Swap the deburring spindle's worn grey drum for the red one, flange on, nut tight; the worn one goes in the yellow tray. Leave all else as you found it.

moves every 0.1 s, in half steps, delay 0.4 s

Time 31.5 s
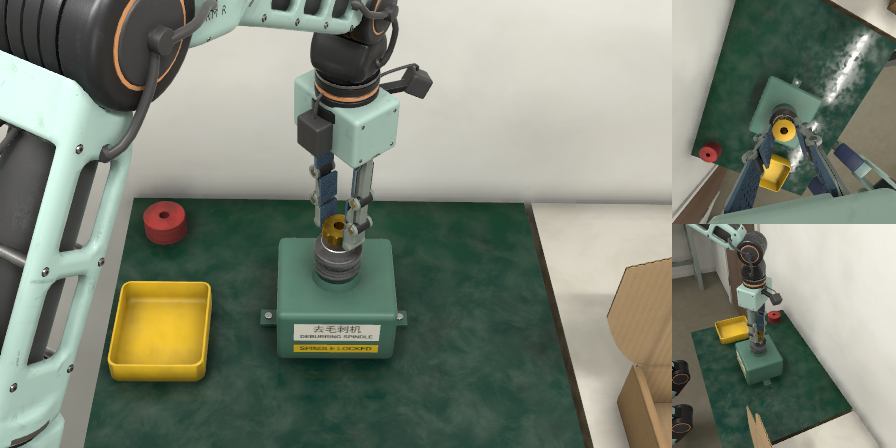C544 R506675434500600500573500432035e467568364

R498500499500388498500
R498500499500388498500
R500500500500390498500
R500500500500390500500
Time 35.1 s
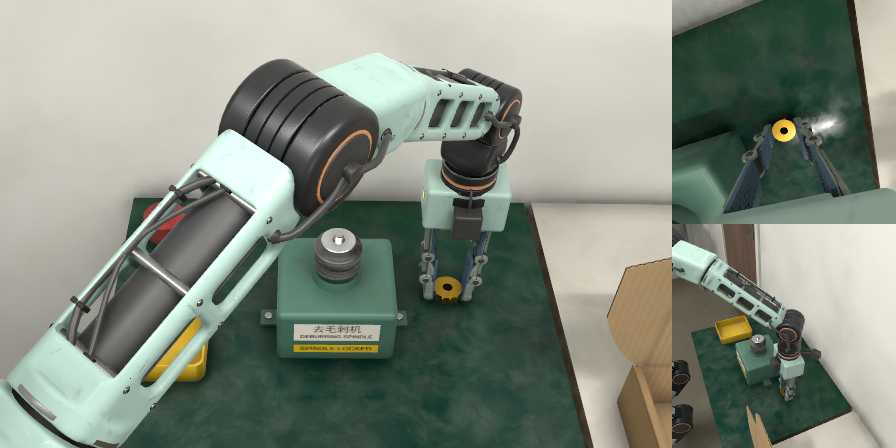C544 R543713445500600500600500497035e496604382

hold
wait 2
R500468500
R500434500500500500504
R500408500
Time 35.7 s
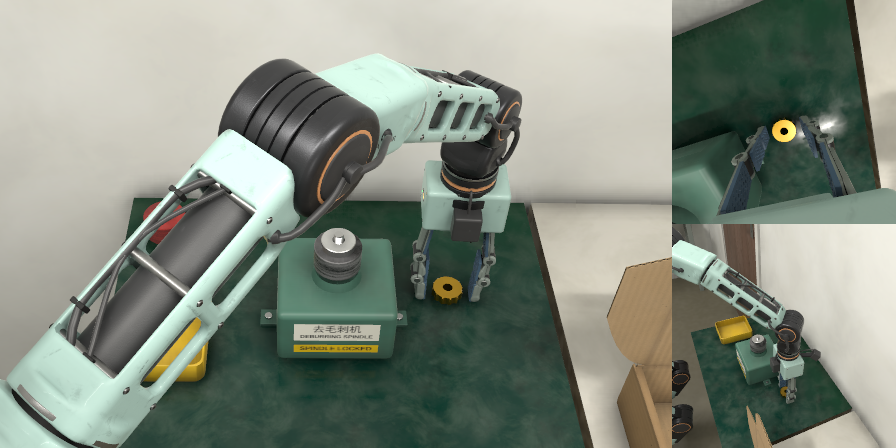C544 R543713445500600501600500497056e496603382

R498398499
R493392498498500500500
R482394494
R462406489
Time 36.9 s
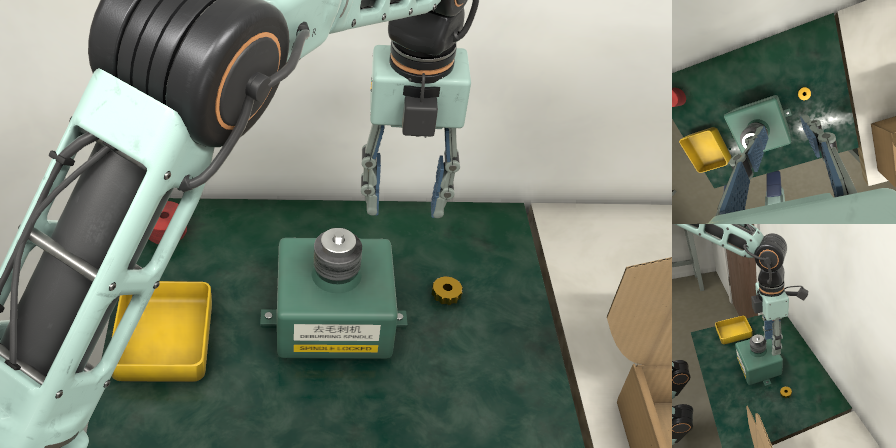C544 R522670439501600500600499497060e480576368

R491536498500500502466
R500520500
R502508500
hold
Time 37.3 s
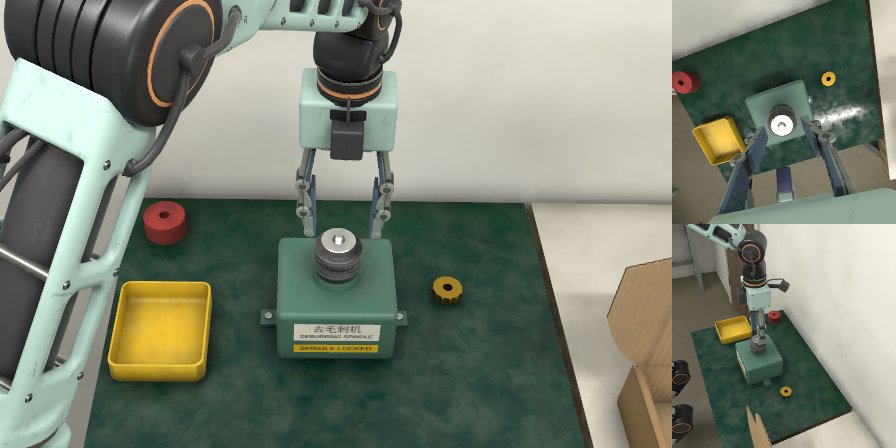C544 R506676434501600500600499497060e471568362

hold
R500480500
R504458499
R523442494
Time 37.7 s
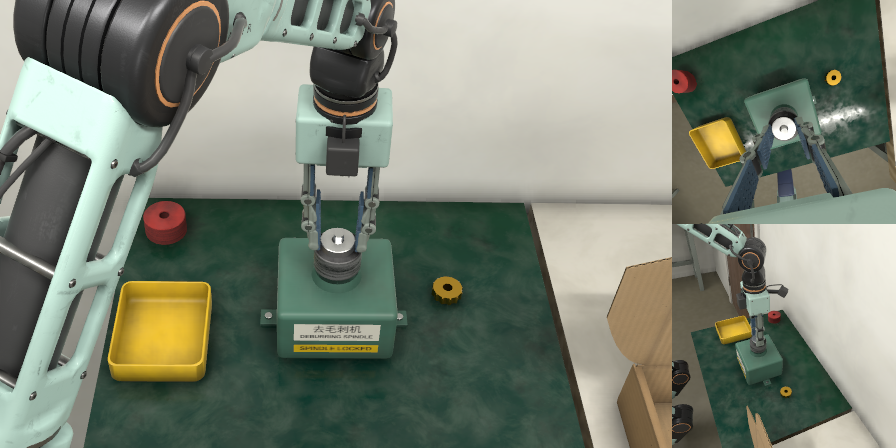C544 R506679434500600500600500497039e472569363

R551446488
R577474479
R597506474
R607526474
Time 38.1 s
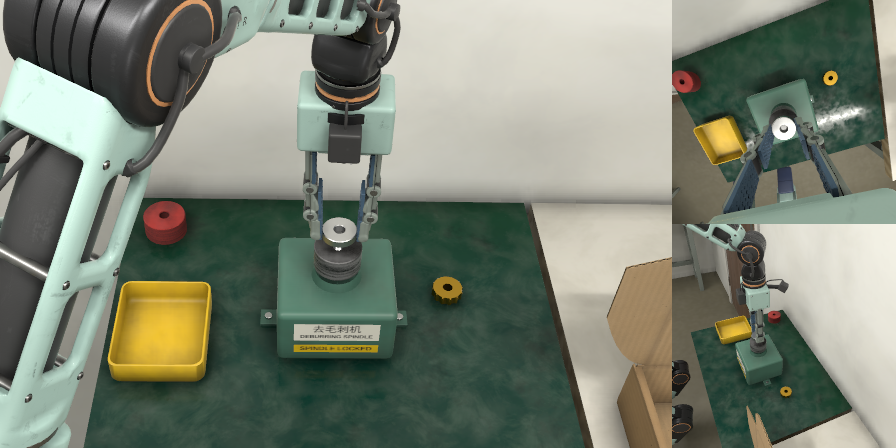C544 R507674434500600500600500497038e471568362

R601536473
R581558478
R560580485
R539600491
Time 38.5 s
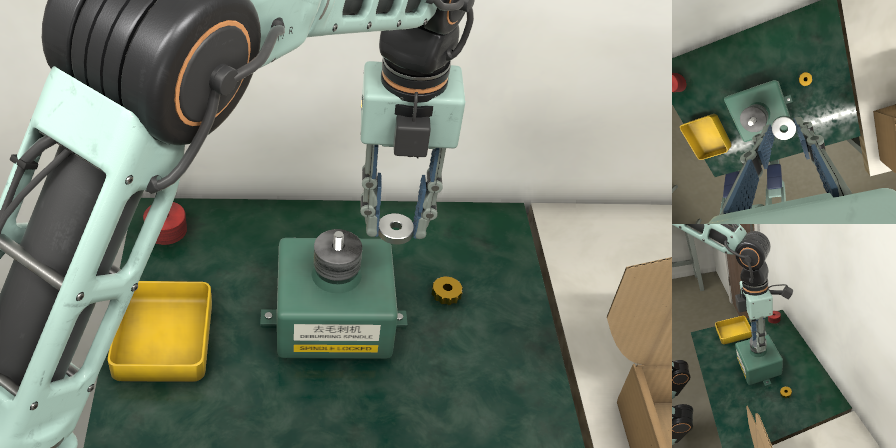C544 R525670429499600500600501497038e476570361

R521606495
R508608498
R500602500
R499582502
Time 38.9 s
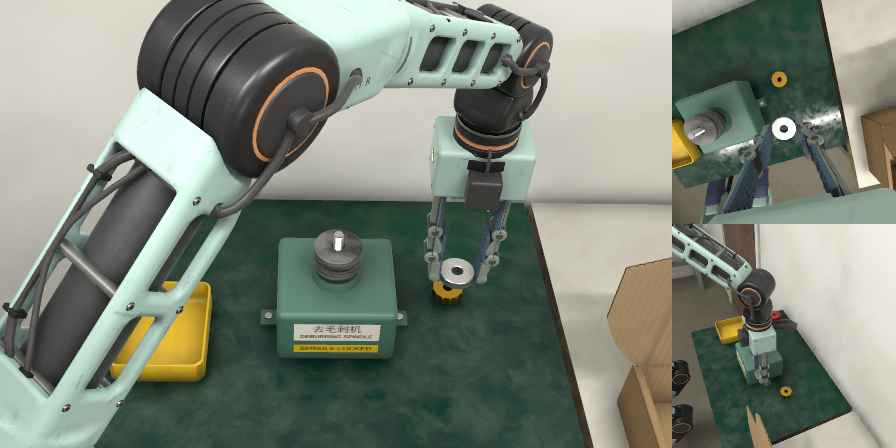C544 R541684425499600500600501497038e487578364

R498558500
R498532500
R498514500500500500519
R500504500
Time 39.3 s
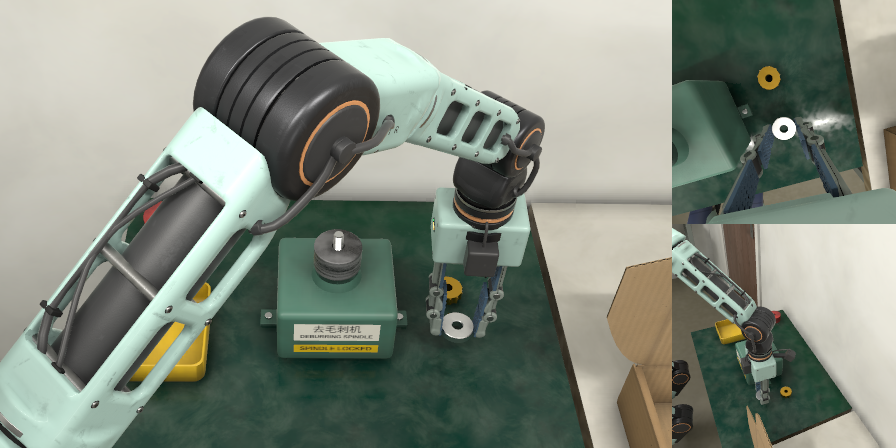C544 R543707424499600500600501497038e494587369

hold
hold
hold
hold
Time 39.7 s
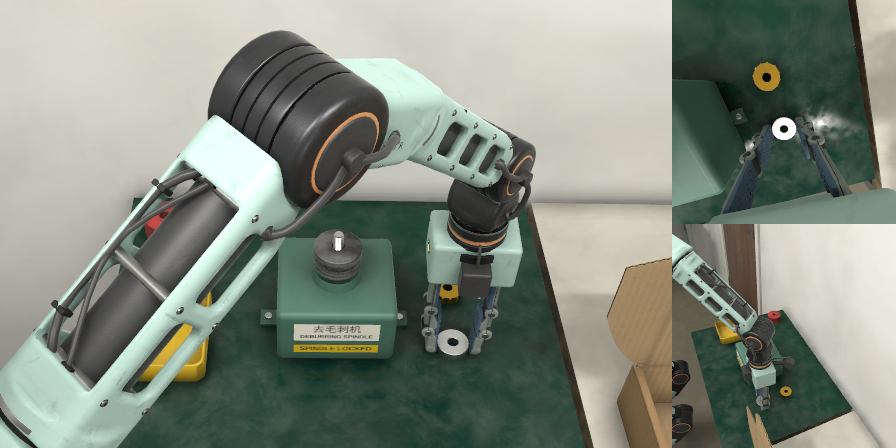C544 R542713424500600500600500497044e496591371

R500470500
R500438500500500500518
R500414500
R498406500
R494402501
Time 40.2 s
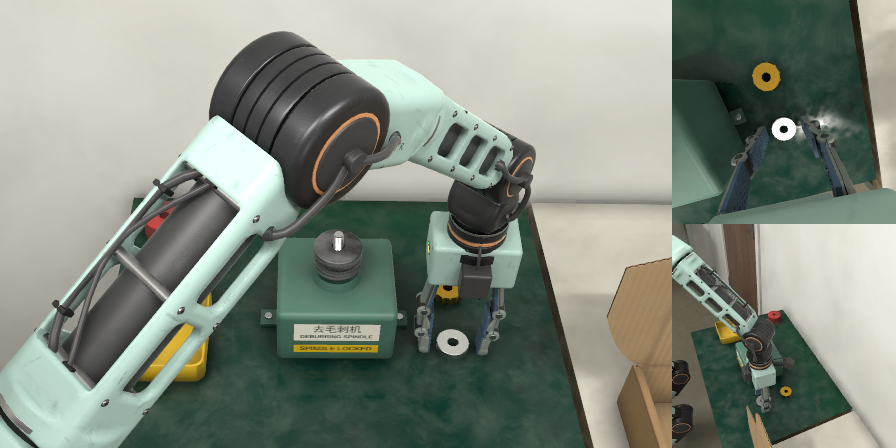C544 R543714424500600500600500497057e496591371

R488404503
R473408509
R456414513
R434436516
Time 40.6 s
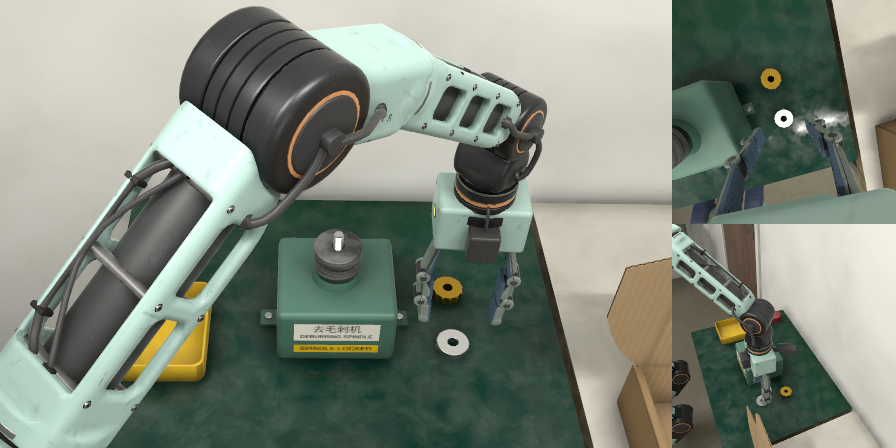C544 R542697424500600501600500497076e492583367

R418460520
R409476524
R407488525e463480492
R409506524
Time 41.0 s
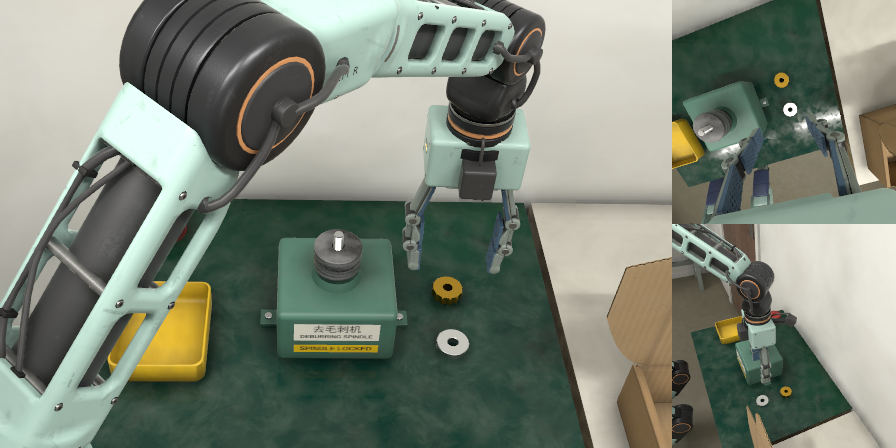C544 R537676426500600501600500497075e484575363

R419526522
R451550512
R484566504
R498558500
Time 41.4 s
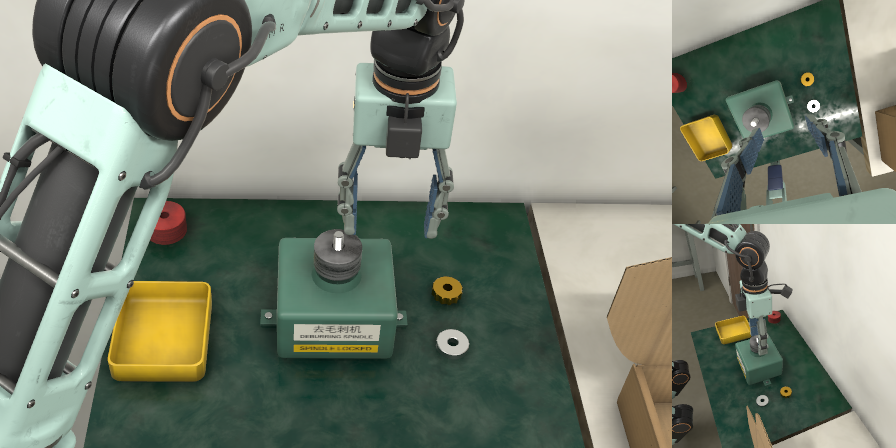C544 R517670431500600500600500497075e474569361

R500536500500500500466
R500518498
R502506500
hold
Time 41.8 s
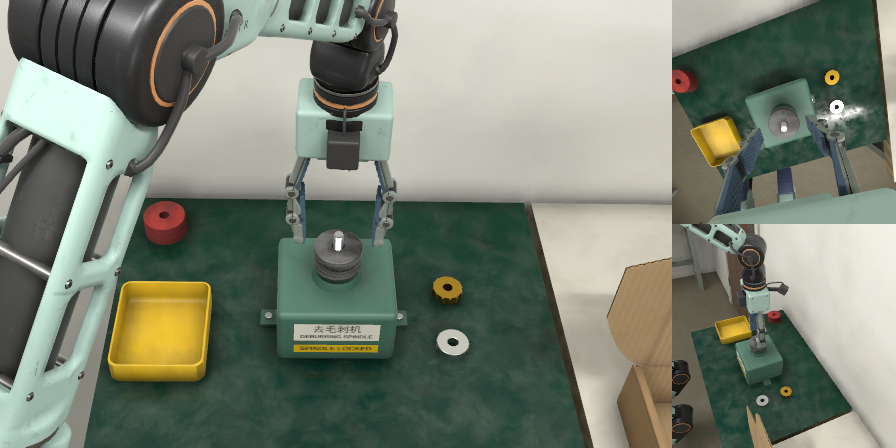C544 R506680434500600500600500497075e472569364

hold
hold
hold
hold
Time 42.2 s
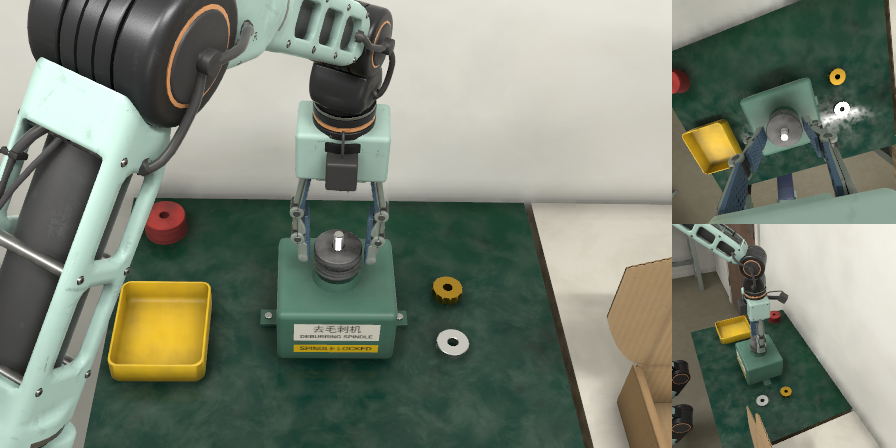C544 R506685434500600500600500497057e473571365

R500478500
R500454500
R498428500
R491418498
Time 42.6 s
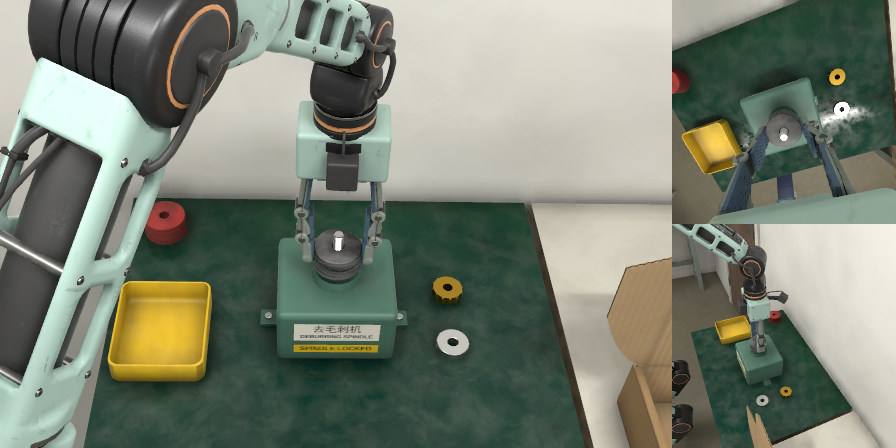C544 R506685434500600500600500497054e473571365

R463434492
R428464485500498500500
R409490481
R405504480498498500500
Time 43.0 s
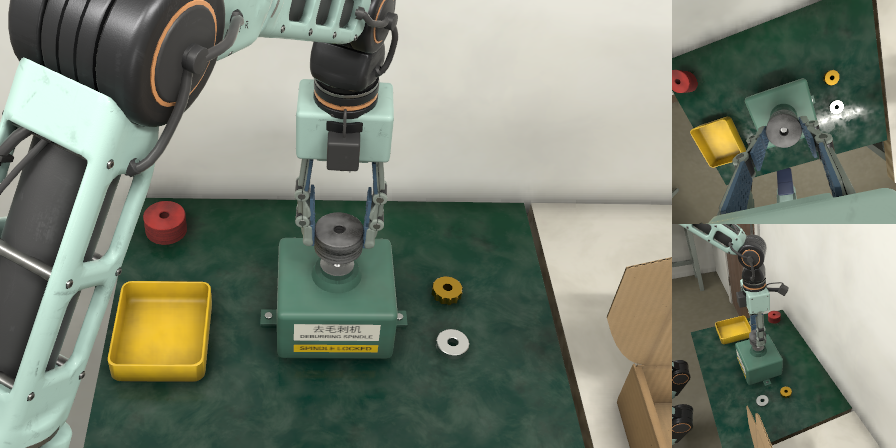C544 R506676434500600500600500497054e471568362

R403512480499498502500
R403514480
R402514479500498502500
R407520480500496502500
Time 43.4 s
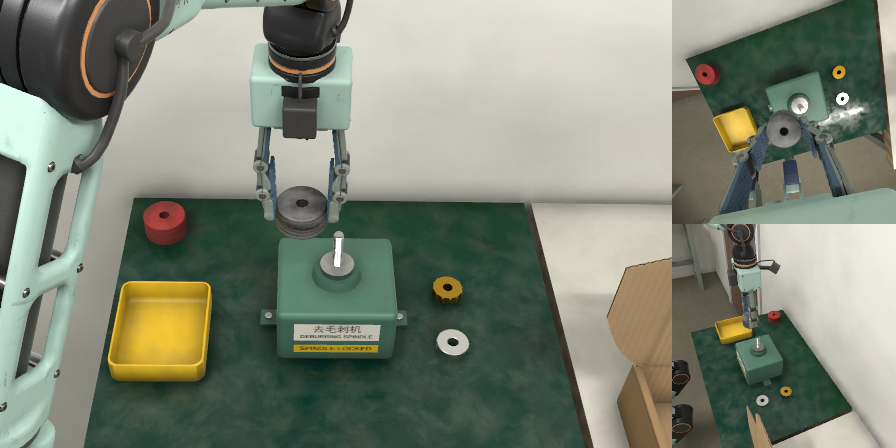C544 R493666431501600501600499498054e462562355

R415538482
R426558485498498500500
R450578489498498500500
R470588495
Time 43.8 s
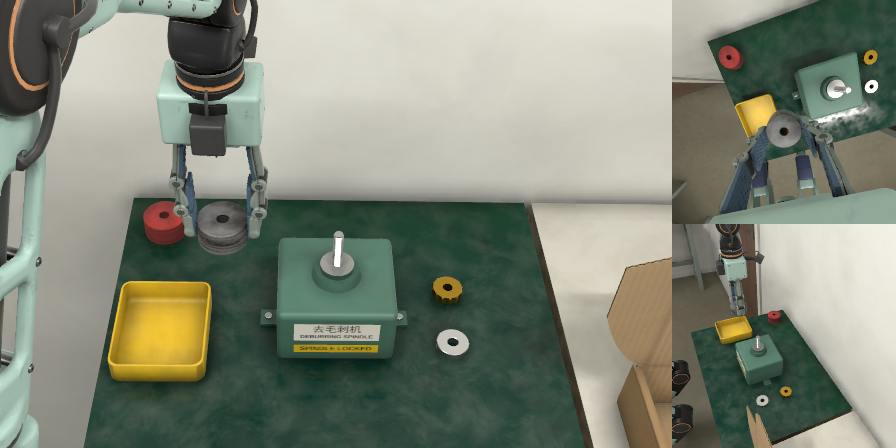C544 R471669427500600500600500499054e455559350

R487584497
R498568499
R500542500
R502518500
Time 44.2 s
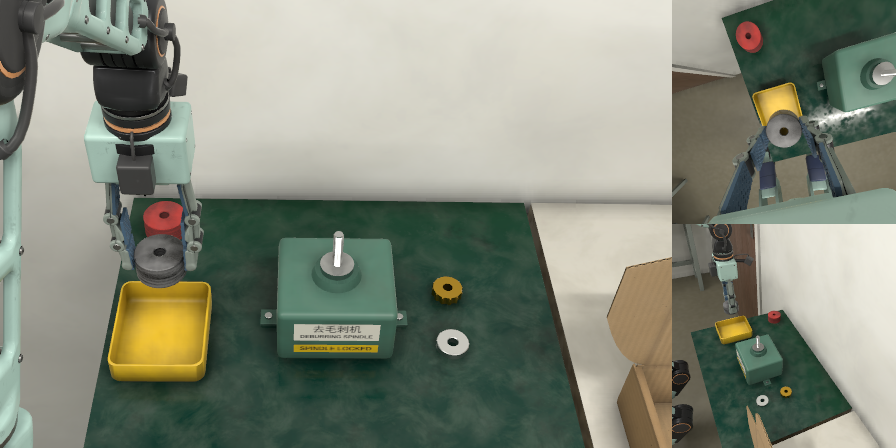C544 R456681424501600500600499501054e452559353

hold
R500500500
hold
hold
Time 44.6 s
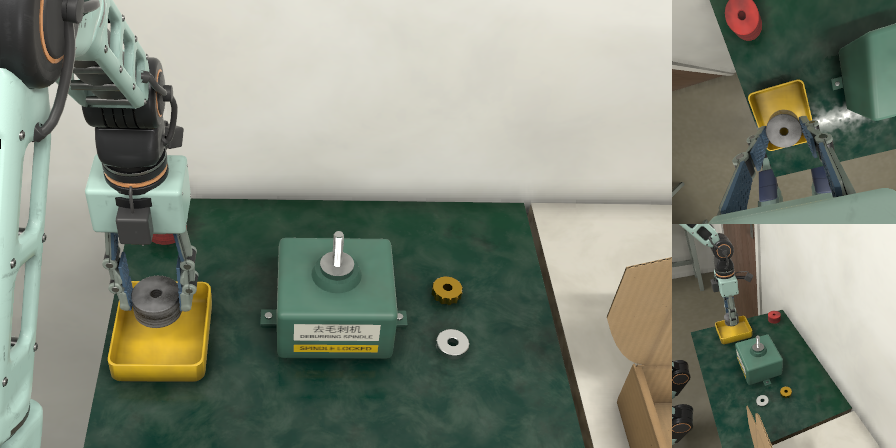C544 R454696423500600500600500501054e454563362

R500528502
R501556504
R501562504
R500548502
R500528500
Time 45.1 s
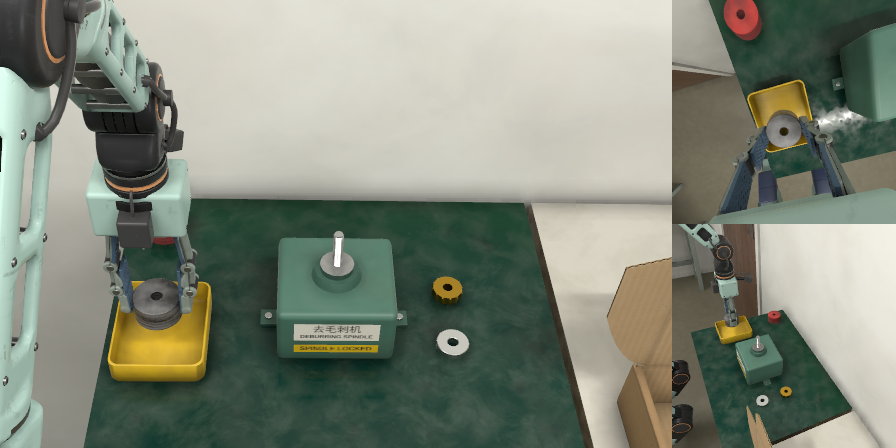C544 R454697423500600500600500501054e454564362

R500514500502500500510
hold
hold
hold
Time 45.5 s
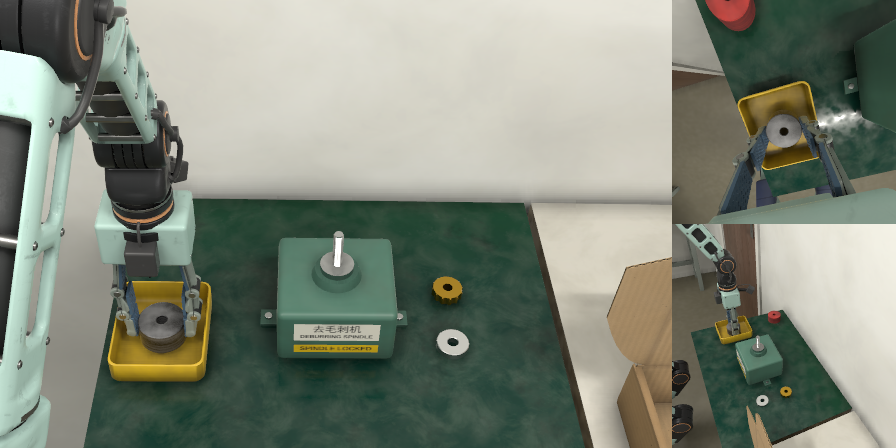C544 R455709424500600500600500501054e455569370

hold
hold
R500472500e507488480
R498442500500500500514e503476460
R499420506
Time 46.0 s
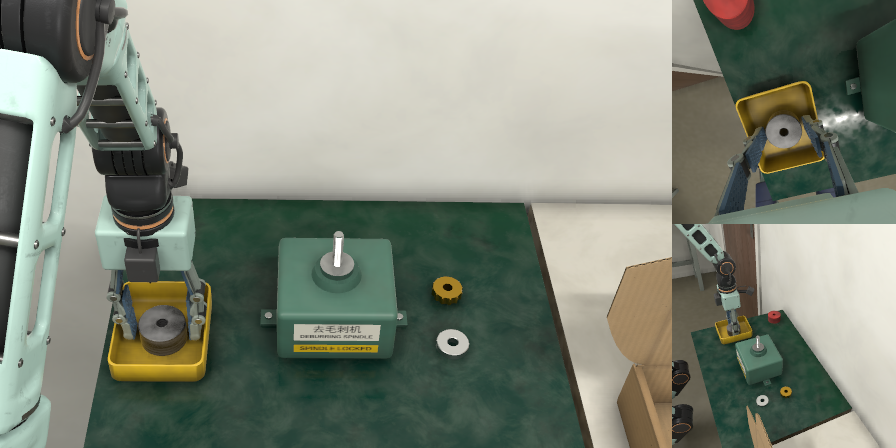C544 R455710424500600500600500501064e455569371

R496418519
R492444551
R489474583498502500500
R489498597
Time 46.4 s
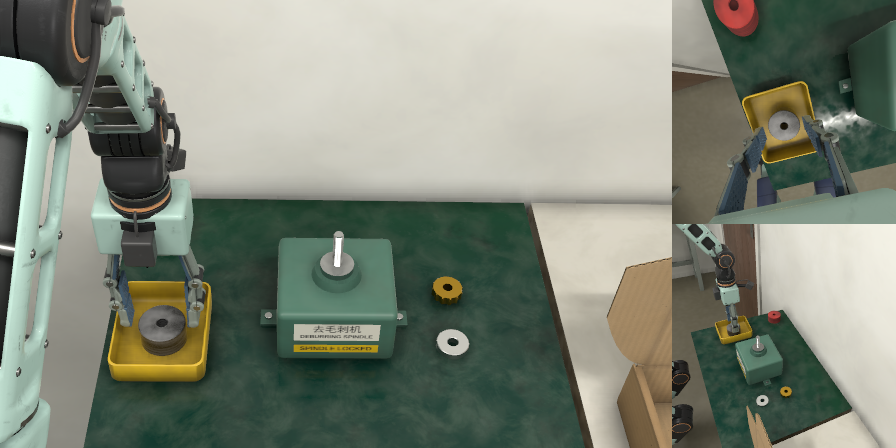C544 R454702424500600501600500501068e456567367

R487506598500502500500
R487508598500504500500
R487510598
R486514596502504500500
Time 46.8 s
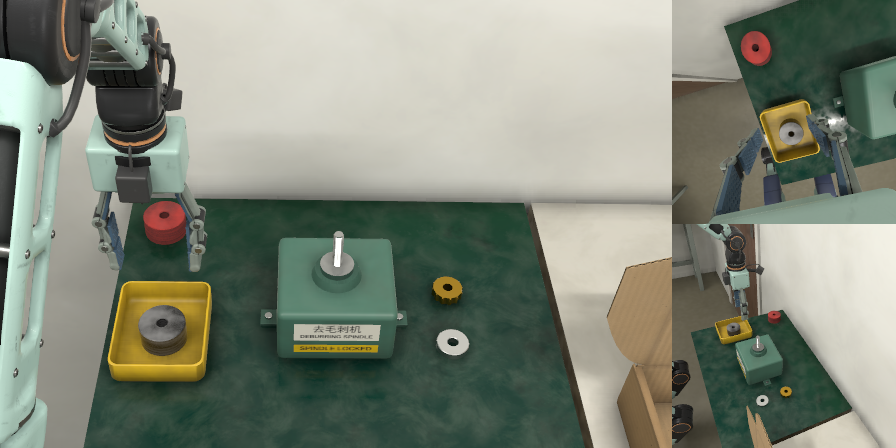C544 R453691437500600500600500500078e455566366

R487520592
R490532568
R494540545
R497530521
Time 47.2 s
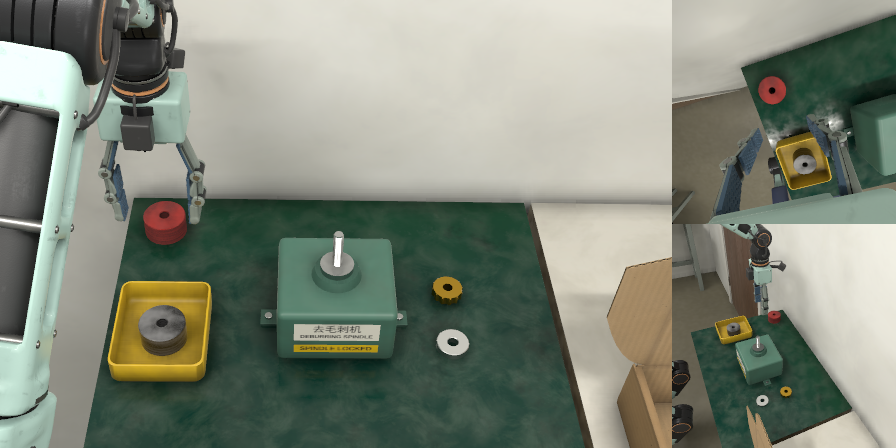C544 R450693459500600499600500498078e455577382

R499514506
hold
hold
hold
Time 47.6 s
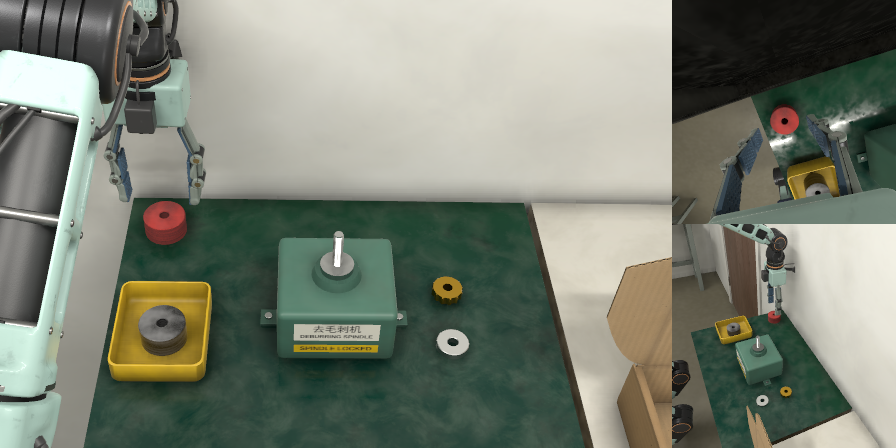C544 R448700472500600499600500497078e453590393

R501524498
R503546495
R503548495
R501532498500500500463
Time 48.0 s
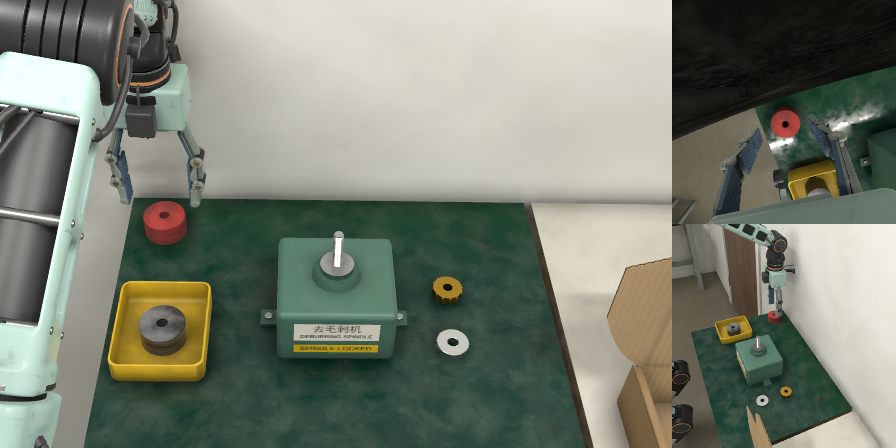C544 R448701472500600500600500497078e453591394

R500520498
hold
hold
R500500500
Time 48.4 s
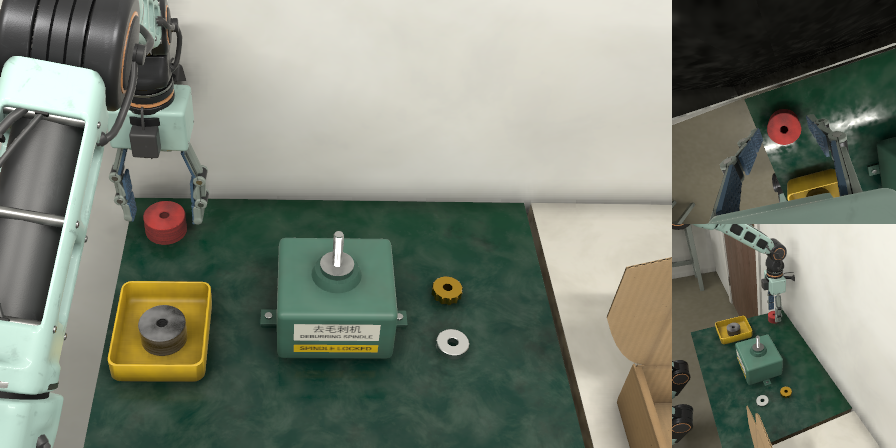C544 R449709471500600500600500497078e453594396

hold
hold
R500470500
R500436500
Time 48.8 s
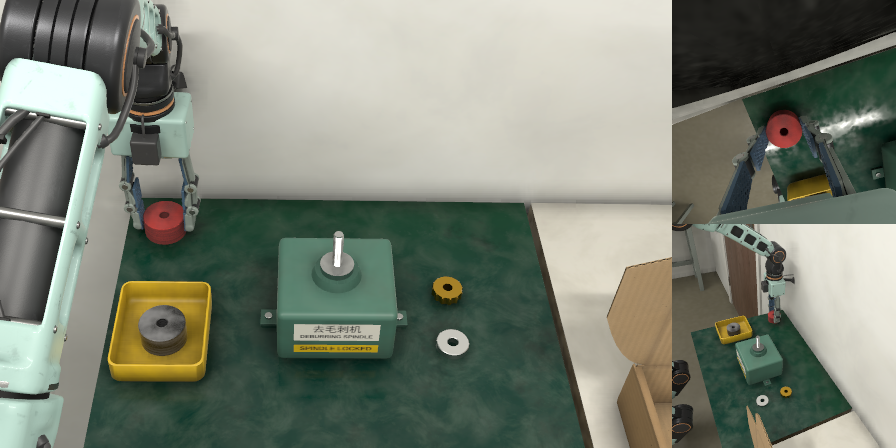C544 R449711471500600500600500497054e453595397

R500410500
R502402500
R505400497
R510398491
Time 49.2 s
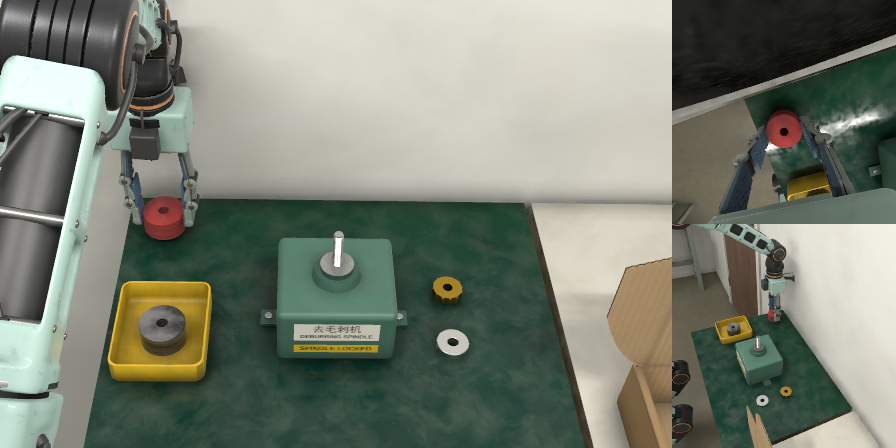C544 R449706471500600500600500497054e453593396

R525406484
R543418473
R564442460
R578466450
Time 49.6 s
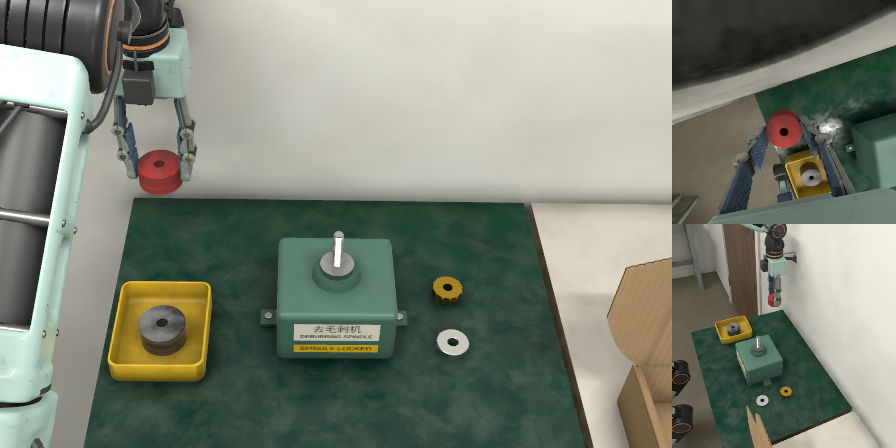C544 R450685471500600500600500497054e453585389

R586484446
R587490444
R587494444500500500500e533478457
R587492444
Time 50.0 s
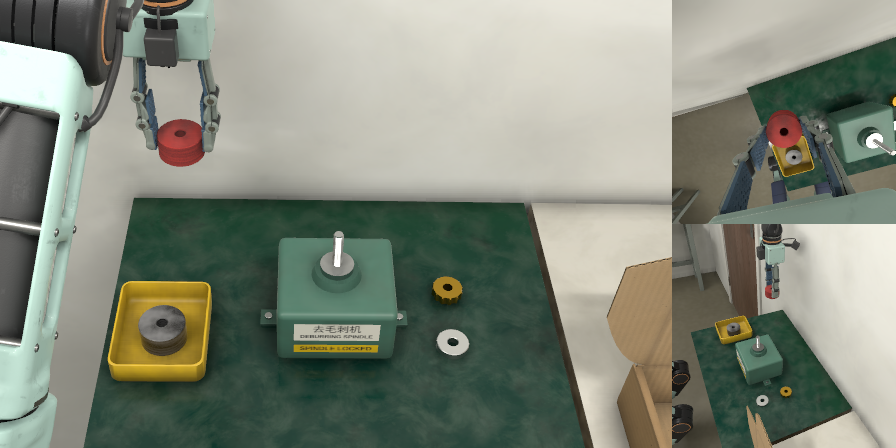C544 R460670463500600500600500497054e456576380

R588492446
R586494446
R587496444
R584500447
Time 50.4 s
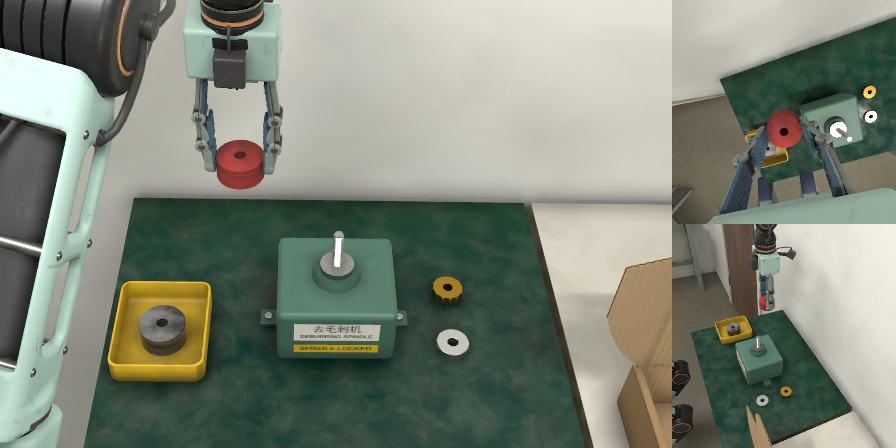C544 R480667451500600501600500497054e462570370

R564514460
R543528473
R519524487
R505510497
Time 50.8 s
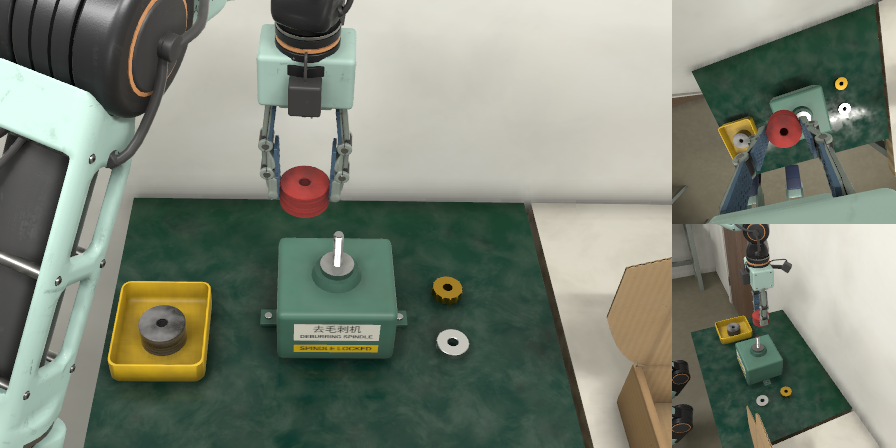C544 R498666439500600501600500497054e467567362

R500502500
hold
hold
hold
